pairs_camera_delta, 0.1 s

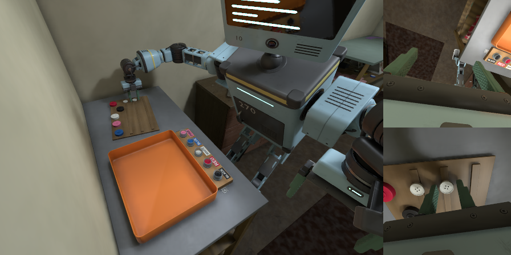R -363 -184 1127, -3 76 65, 87 -30 39, 37. L 244 162 327, -2 76 64, -62 -52 59, 110. Base. Camera 628, 3 -76 -65

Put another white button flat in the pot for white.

R: position x=+0 y=+0 z=-1 rotation rx=+0.1 ry=+0.3 rz=-0.4 grip=-15 | base forward=+0 left=+0 turn_left=+0.0
